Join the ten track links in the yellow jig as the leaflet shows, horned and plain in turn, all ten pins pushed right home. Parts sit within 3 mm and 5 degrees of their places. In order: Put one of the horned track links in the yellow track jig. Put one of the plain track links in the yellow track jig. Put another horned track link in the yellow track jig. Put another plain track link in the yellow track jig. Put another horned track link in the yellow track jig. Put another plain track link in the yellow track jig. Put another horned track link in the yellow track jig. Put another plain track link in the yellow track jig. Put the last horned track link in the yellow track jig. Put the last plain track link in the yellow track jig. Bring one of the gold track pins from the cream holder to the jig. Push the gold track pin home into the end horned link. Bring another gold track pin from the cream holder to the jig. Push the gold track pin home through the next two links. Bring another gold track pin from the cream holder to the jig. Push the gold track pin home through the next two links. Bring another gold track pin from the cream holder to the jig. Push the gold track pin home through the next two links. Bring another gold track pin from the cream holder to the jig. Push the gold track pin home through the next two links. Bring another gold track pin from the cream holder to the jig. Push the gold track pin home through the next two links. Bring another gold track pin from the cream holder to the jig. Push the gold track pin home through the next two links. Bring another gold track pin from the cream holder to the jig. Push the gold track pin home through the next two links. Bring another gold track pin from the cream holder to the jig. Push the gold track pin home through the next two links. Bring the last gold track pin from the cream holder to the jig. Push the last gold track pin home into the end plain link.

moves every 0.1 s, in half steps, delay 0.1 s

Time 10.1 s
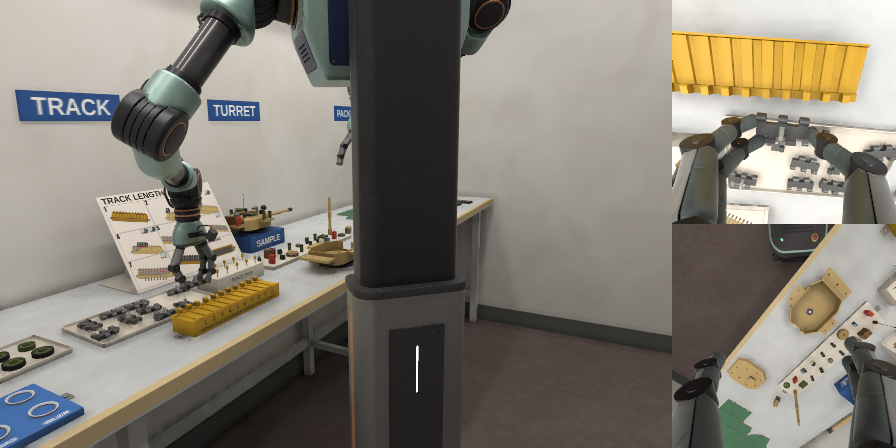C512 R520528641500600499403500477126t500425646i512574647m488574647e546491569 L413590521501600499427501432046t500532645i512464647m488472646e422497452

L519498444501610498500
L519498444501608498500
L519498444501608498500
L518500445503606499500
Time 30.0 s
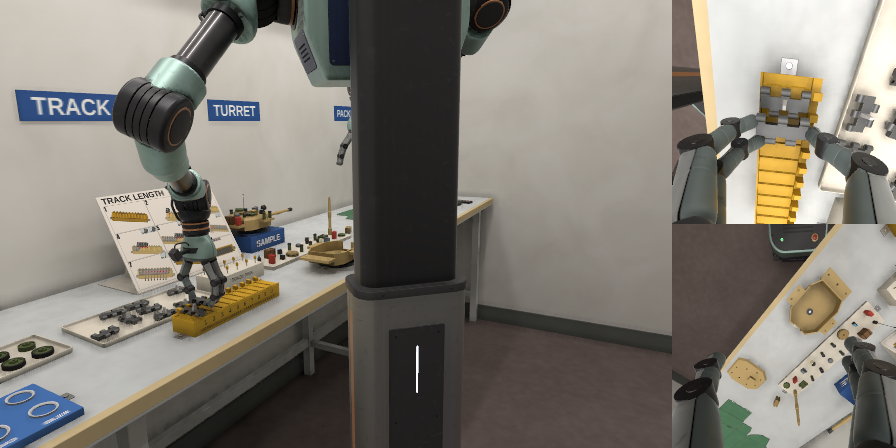C512 R520528641500600499403500477126t500425646i512574647m488574647e546491569 L421596509502600498411503546047t500532645i512464646m488472646e429496443

L501504498
L502504497
L500504500
L500504500
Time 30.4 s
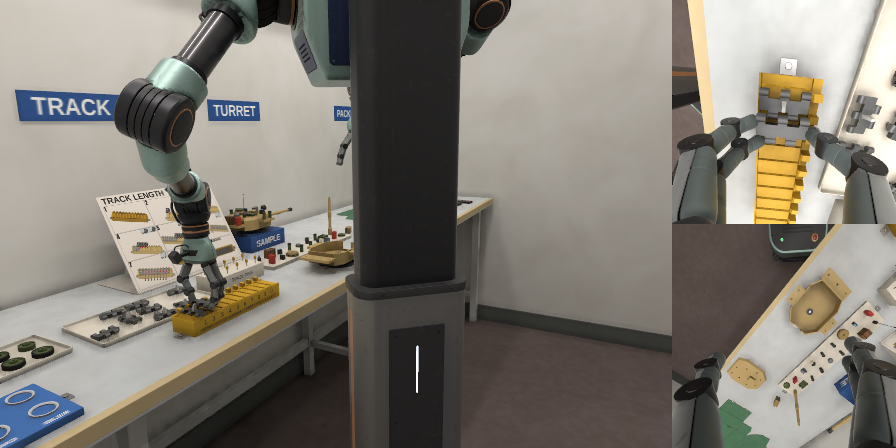C512 R520528641500600499403500477126t500425646i512574647m488574647e546491569 L421597509502600498411502546047t500532645i512464646m488472646e430496443

L503502499
L506500497
L505500496
L502502497
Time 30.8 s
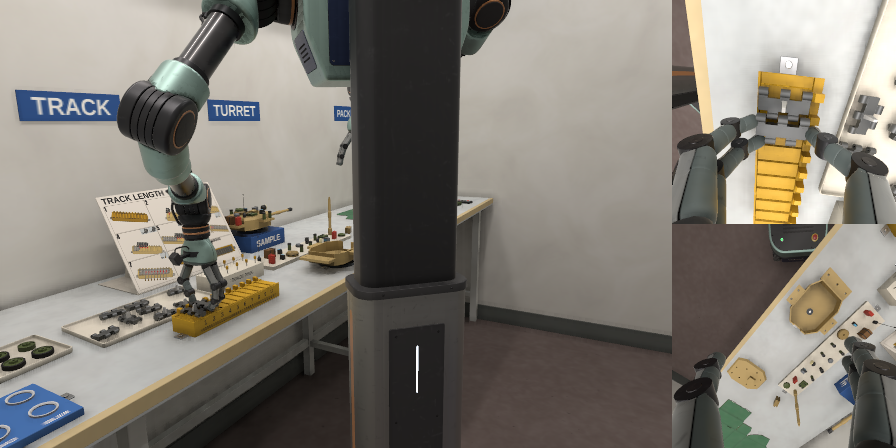C512 R520528641500600499403500477126t500425646i512574647m488574647e546491569 L421598509502600498411502546047t500532645i512464646m488472646e431497443

L501504498
L500506500
hold
hold
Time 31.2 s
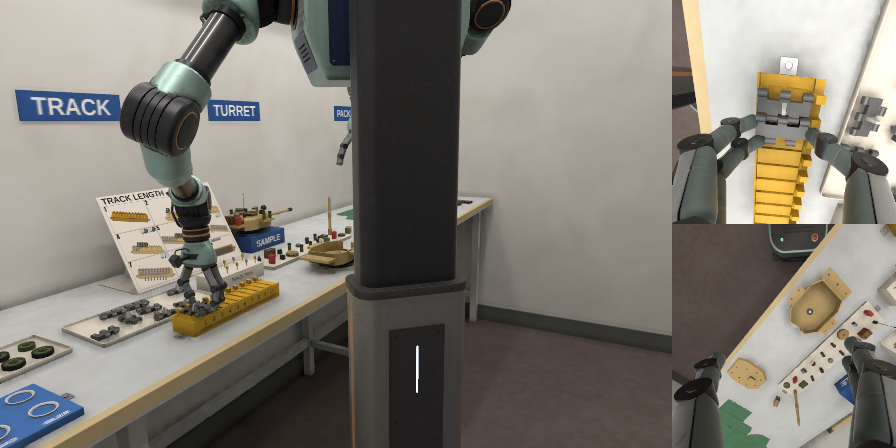C512 R520528641500600499403500477126t500425646i512574647m488574647e546491569 L421599509501600498411502546047t500532645i512464646m488472646e431497444

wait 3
Lt500495499i500508499m500501500
Lt500499500i500501500m500501500
Lt500502500i500499500m500498500
Lt500503500i500497500m500497500
Lt500504500i500497500m500496500
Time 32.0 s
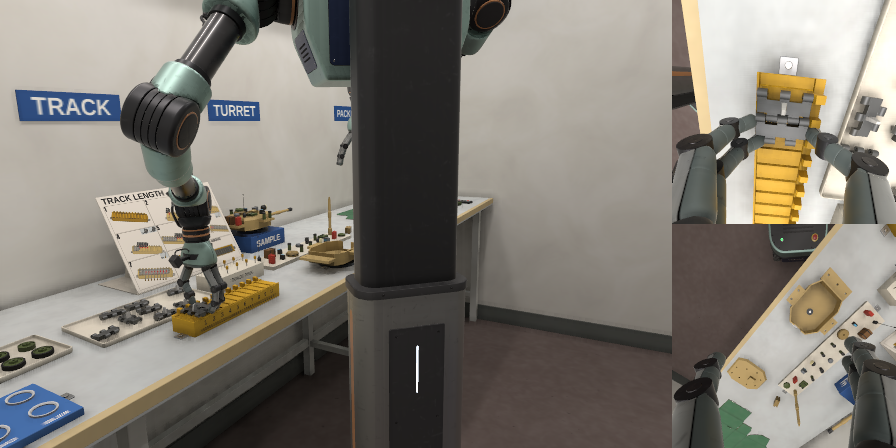C512 R520528641500600499403500477126t500425646i512574647m488574647e546491569 L421599509501600498411502546049t500533645i512462647m488471646e431497444

Lt500506500i500495500m500491500
Lt500507501i500498500
Lt500507501i500501500
Lt500506501
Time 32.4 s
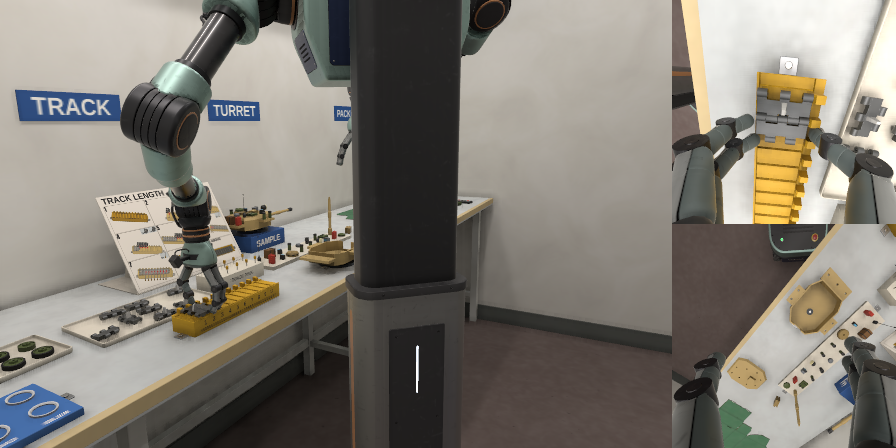C512 R520528641500600499403500477126t500425646i512574647m488574647e546491569 L421599509502600498411502546061t500539645i512459647m488463646e431497444

hold
L501486498t500503500
L502466501t500499500
L490454517501502503500t500497500
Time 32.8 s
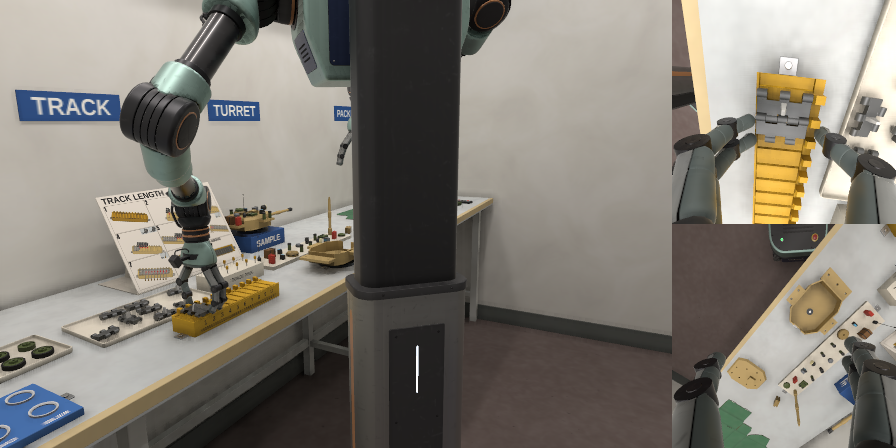C512 R520528641500600499403500477126t500425646i512574647m488574647e546491569 L421597509502600498411502546065t500543646i512461647m488462646e429496443

L471458546502508504500
L453470577504512505500
L441488595506514506500
L440506597505514507500
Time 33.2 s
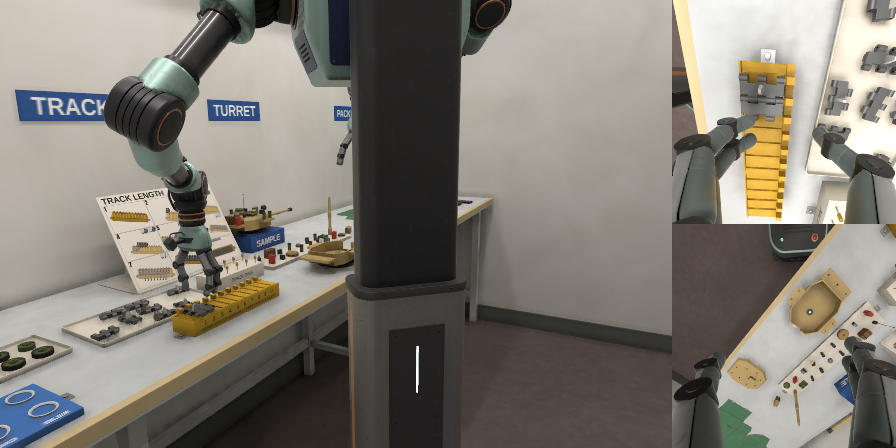C512 R520528641500600499403500477126t500425646i512574647m488574647e546491569 L412590523498600501415498552062t500540646i512461647m488462646e423498451

L442518593505516507500
L457526570505512507500
L479534536504506505500
L497528510
